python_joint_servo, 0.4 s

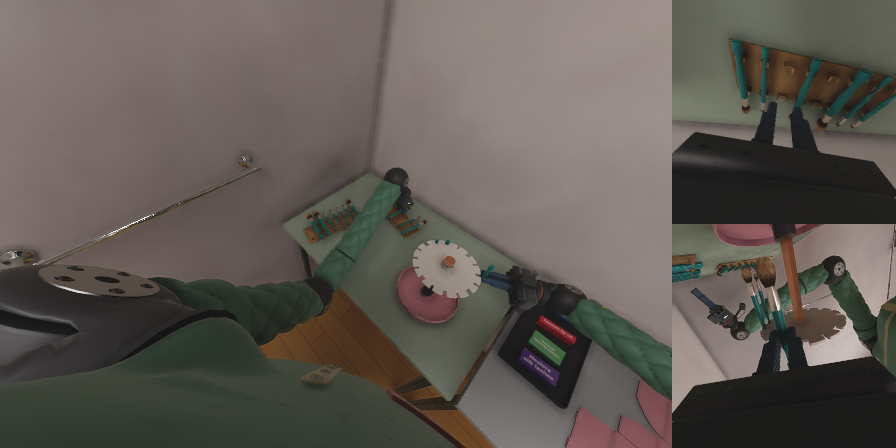R joints 25 64 -56 102 -19 59 -114, 599 -275 930, -3 100 -2, -100 -3 0, 11. L joints 27 -4 -14 84 13 -90 157, 881 18 845, 29 -25 -92, 64 77 -1, 21. Torso joints 810. Base. Camera 133 23 1565, 59 25 -77, 38 -92 -1
right.servo_j([0.445, 1.123, -0.982, 1.776, -0.327, 1.022, -1.985])
right.gripper.move(0.011)
left.servo_j([0.476, -0.068, -0.237, 1.461, 0.225, -1.569, 2.736])
left.gripper.move(0.021)
torso.move(0.810)
base.move(0.000, 0.000, 0.000)

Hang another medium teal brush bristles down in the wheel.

right.servo_j([0.390, 1.158, -0.970, 1.835, -0.301, 0.999, -2.030])
right.gripper.move(0.008)
left.servo_j([0.665, -0.094, -0.285, 1.137, 0.110, -1.777, 2.778])
base.move(0.000, 0.000, 0.001)
